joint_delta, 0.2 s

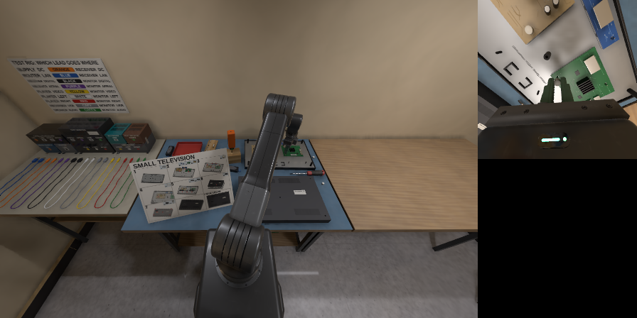R joints 21 70 45 0 64 -80, 683 -309 61, 0 0 -100, 86 -51 0, 12. Torso joints 513. Base. Head 0 45. Camera -86 -2 757, 71 0 -71, 0 -100 0

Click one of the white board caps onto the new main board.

R501505499500497499488 B500500500
